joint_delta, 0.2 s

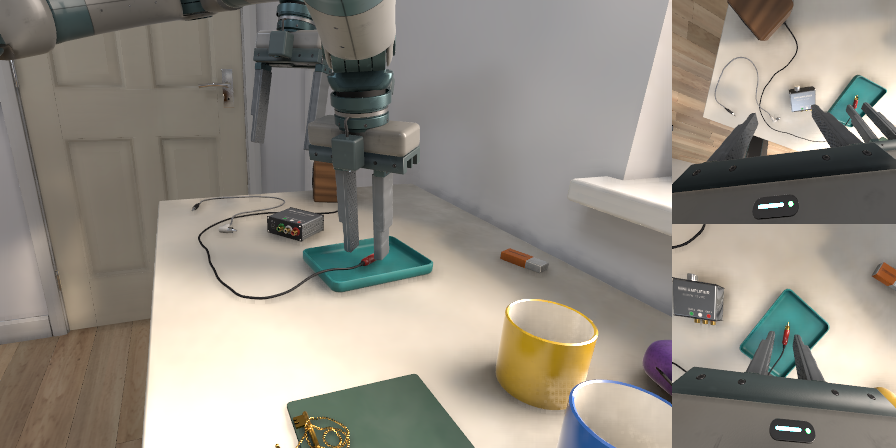R joints 99 13 -105 90 -85 69 -153, 640 34 34, 11 12 -99, 75 -66 0, 35. L joints 109 49 -102 108 115 -86 106, 538 233 142, -14 -16 -98, 75 -66 0, 100. Torso joints 635. Camera 512 -502 262, 15 93 -34, 99 -15 3

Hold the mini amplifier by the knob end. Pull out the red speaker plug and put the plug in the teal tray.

R543511515513540526495512 L499500500501499501500500 T501
